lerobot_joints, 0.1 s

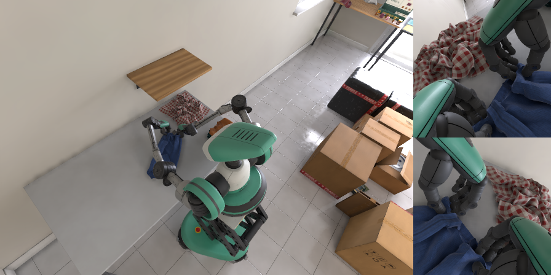R joints 110 38 -112 113 50 -77 114, 543 -103 16, 5 9 -99, 89 -45 0, 7, tips 16 41 120, 21 61 124, 4 64 123, -13 63 122, -28 66 110. L joints 77 0 -42 43 70 -80 -53, 628 -46 16, -9 -2 -100, -14 99 -1, 8, tips 17 -41 120, 21 -62 124, 4 -65 124, -13 -65 122, -28 -67 110. Torso joints 163. Base. Camera -89 515 1225, 33 -49 -80, -73 -67 11
{"right_j1.pos": 110.2, "right_j2.pos": 38.2, "right_j3.pos": -111.8, "right_j4.pos": 113.4, "right_j5.pos": 49.6, "right_j6.pos": -77.4, "right_j7.pos": 113.6, "right_grip.pos": 7, "right_thumb_x.pos": 16.5, "right_thumb_y.pos": 40.6, "right_thumb_z.pos": 120.3, "right_index_x.pos": 21.1, "right_index_y.pos": 60.6, "right_index_z.pos": 123.5, "right_middle_x.pos": 4.3, "right_middle_y.pos": 63.8, "right_middle_z.pos": 122.9, "right_ring_x.pos": -12.8, "right_ring_y.pos": 63.4, "right_ring_z.pos": 121.8, "right_little_x.pos": -27.9, "right_little_y.pos": 65.7, "right_little_z.pos": 109.7, "left_j1.pos": 77.3, "left_j2.pos": -0.4, "left_j3.pos": -41.5, "left_j4.pos": 43.1, "left_j5.pos": 70.0, "left_j6.pos": -79.9, "left_j7.pos": -53.4, "left_grip.pos": 8, "left_thumb_x.pos": 16.5, "left_thumb_y.pos": -40.7, "left_thumb_z.pos": 120.3, "left_index_x.pos": 21.1, "left_index_y.pos": -62.1, "left_index_z.pos": 123.6, "left_middle_x.pos": 4.1, "left_middle_y.pos": -65.3, "left_middle_z.pos": 123.7, "left_ring_x.pos": -12.6, "left_ring_y.pos": -64.9, "left_ring_z.pos": 122.0, "left_little_x.pos": -27.8, "left_little_y.pos": -67.0, "left_little_z.pos": 109.6, "t1.pos": 163.4, "forward.pos": 0.0, "left.pos": 0.0, "turn_left.pos": 0.0}

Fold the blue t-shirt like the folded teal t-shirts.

{"right_j1.pos": 109.9, "right_j2.pos": 38.1, "right_j3.pos": -111.9, "right_j4.pos": 113.1, "right_j5.pos": 49.6, "right_j6.pos": -77.1, "right_j7.pos": 113.6, "right_grip.pos": 13, "right_thumb_x.pos": 15.5, "right_thumb_y.pos": 34.6, "right_thumb_z.pos": 123.3, "right_index_x.pos": 21.1, "right_index_y.pos": 62.6, "right_index_z.pos": 124.0, "right_middle_x.pos": 4.2, "right_middle_y.pos": 63.4, "right_middle_z.pos": 124.1, "right_ring_x.pos": -12.8, "right_ring_y.pos": 60.4, "right_ring_z.pos": 121.8, "right_little_x.pos": -27.9, "right_little_y.pos": 63.3, "right_little_z.pos": 109.7, "left_j1.pos": 77.4, "left_j2.pos": -0.6, "left_j3.pos": -41.6, "left_j4.pos": 42.4, "left_j5.pos": 70.0, "left_j6.pos": -79.8, "left_j7.pos": -53.8, "left_grip.pos": 10, "left_thumb_x.pos": 15.5, "left_thumb_y.pos": -36.7, "left_thumb_z.pos": 122.3, "left_index_x.pos": 21.1, "left_index_y.pos": -62.1, "left_index_z.pos": 124.6, "left_middle_x.pos": 4.1, "left_middle_y.pos": -64.3, "left_middle_z.pos": 124.7, "left_ring_x.pos": -12.6, "left_ring_y.pos": -61.6, "left_ring_z.pos": 122.0, "left_little_x.pos": -27.8, "left_little_y.pos": -64.4, "left_little_z.pos": 109.5, "t1.pos": 163.1, "forward.pos": 0.0, "left.pos": -0.2, "turn_left.pos": 0.0}
